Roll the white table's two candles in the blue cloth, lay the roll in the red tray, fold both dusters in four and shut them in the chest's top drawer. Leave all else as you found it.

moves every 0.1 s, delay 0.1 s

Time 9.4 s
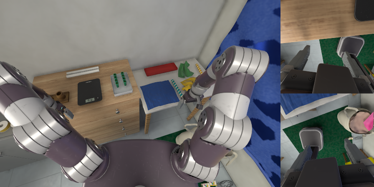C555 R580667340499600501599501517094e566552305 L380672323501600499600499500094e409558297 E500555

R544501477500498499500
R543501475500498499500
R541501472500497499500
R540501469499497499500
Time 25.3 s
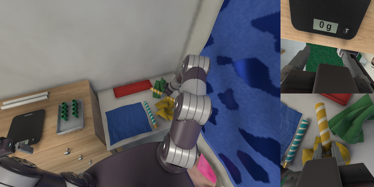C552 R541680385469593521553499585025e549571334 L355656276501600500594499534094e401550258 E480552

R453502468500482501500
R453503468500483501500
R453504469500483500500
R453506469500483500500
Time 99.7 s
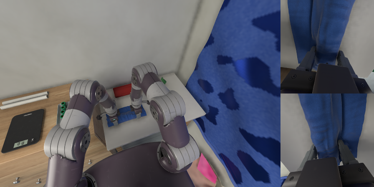C552 R493703357500600500468500595058e503581334 L453703341500600500532500405058e451583313 E480552

R500500499500500500497 L500500499500500500497
R500499500 L500499499
R500493500501500500497 L500493500500500500497
R500488500 L499488500
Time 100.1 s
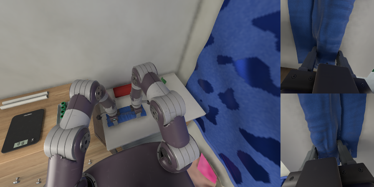C552 R493702357500600500468500595053e504580333 L453702342500600500532500405053e451581312 E480552

R499486500500500500497 L499487500500500500497
R499488501 L499489501
R499493503 L499493502
R498498506 L498497505
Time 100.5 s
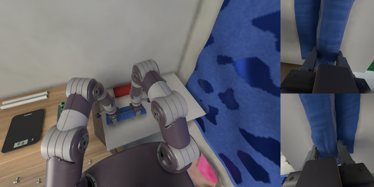C552 R492697358500600500467500595053e504576332 L453697343500600500532500405053e450578311 E480552

R496502510 L496501509
R495504513 L495504513
R495505514 L495505513
R495505513 L495506512
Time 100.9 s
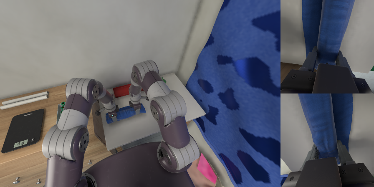C552 R491698363500600500467501595053e504579334 L451698348500600500533500405053e449581312 E480552

R495506511 L496506510
R496507509 L496506509
R497507508 L497507508
R497506507 L498507506
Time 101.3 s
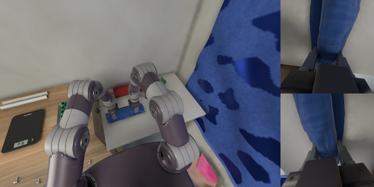C552 R489701368500600500467500595053e503583336 L449701352500600500533500405053e448585314 E480552

R498504504 L498504503
L499502501
L500501499
hold
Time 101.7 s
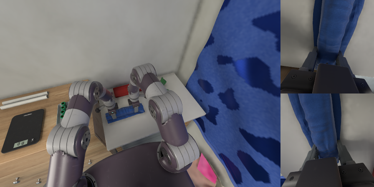C552 R488701369500600500467500595053e503585337 L449702353500600500533500405053e448586315 E480552

hold
R501501495 L502501495
R503501492 L503501492
R504501490 L504501490
R504501489 L504500489
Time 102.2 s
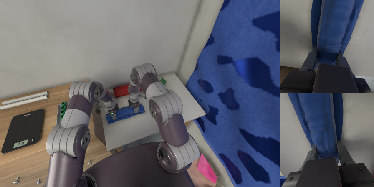C552 R489702367500600500467500595053e503584336 L450702351500600500533500405053e448585314 E480552

R503500489 L504500488
R503500488 L504501488
R504500487 L504501487
R504500488 L504500487
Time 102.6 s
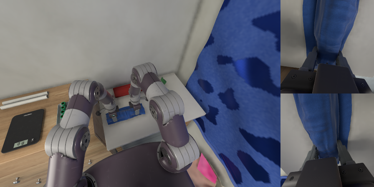C552 R491702362500600500467500595053e503582335 L451702347500600500532500405053e450583313 E480552

R504501488 L504500487
R504501488 L504501487
R504500489 L504501488
R504501489 L504501489
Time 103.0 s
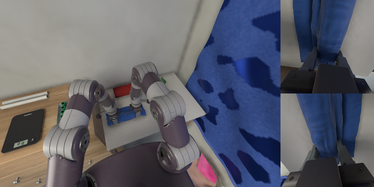C552 R492702358500600500467500595053e503581334 L453702342500600500533500405053e451582312 E480552

R503502490 L503502490
R503503492 L503504491
R502502495
hold
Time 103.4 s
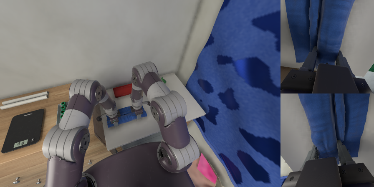C552 R494703354500600500467500595053e504580333 L454703338500600500533500405053e452581312 E480552

hold
R500501499
R500501499500500500513 L500501498500501500513
hold
hold
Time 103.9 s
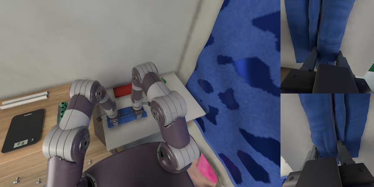C552 R494703354500600500467500595066e504580333 L454703338500600500532500405066e452581312 E480552

L500500500
R500499499 L500499500
R500495499 L500495499
R500491499 L500491499
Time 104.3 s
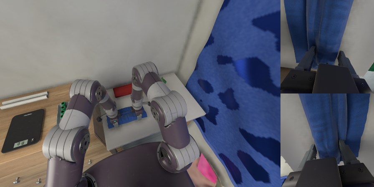C552 R494702354500600500467500595066e504579333 L454702338500600500532500405066e452580311 E480552

R500489499 L500489499
R500488499500500500487 L500489499501500500486
R500489499 L500489497
R500490497500500500470 L501490495500500500470
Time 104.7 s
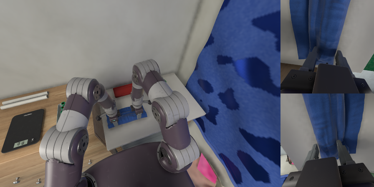C552 R494697354500600500467500595053e504576331 L454698338500600501532501405052e452577310 E480552

R502493492 L503493491
R504496488500500500486 L504497488500500500487
R504501488 L504502489
R503506492 L503506492
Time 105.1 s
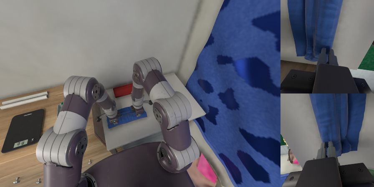C552 R495694350500600500467500595009e505572329 L456695334500600501532501405009e453573308 E480552

R501510495 L501510496
R500511498 L500511498
R500507499 L500507499
hold
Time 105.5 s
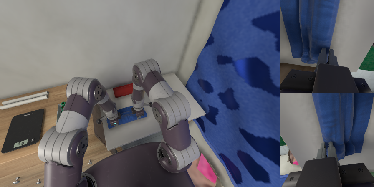C552 R496698349500600500467500595009e505575330 L456699333500600501532501405009e453576309 E480552

hold
hold
R499501503 L498501503
R497501507 L497501507
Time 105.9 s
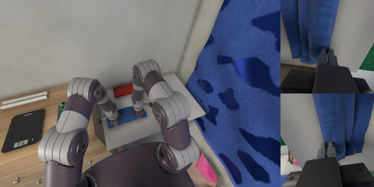C552 R496698349500600500467500595009e505575330 L456699334500600501532501405009e453576309 E480552

R496500509 L497500508
R496500509 L497500509
R497501508 L497500509
R497501508 L497500508
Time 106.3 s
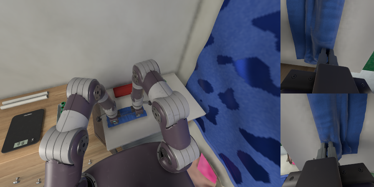C552 R494698353500600500467500595009e504576331 L455699337500600501532501405009e452577310 E480552

R497500508 L496501508
R496500509 L496501508
R496501509 L497500508
R497501508 L497501508
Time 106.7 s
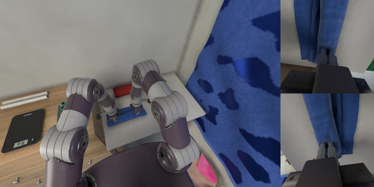C552 R493698357500600500467500595009e504577333 L453698341500600501532501405009e451579311 E480552

R497500508 L497501508
R497500508 L497500508
R497501508 L497500508
R496501508 L497500508
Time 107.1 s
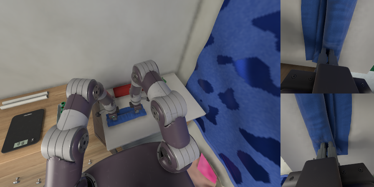C552 R491698361500600500467500595009e504579334 L452698345500600501532501405009e450580312 E480552

R496500508 L496501508
R497500508 L496500509
R497500509 L497500508
R497501508 L497500508
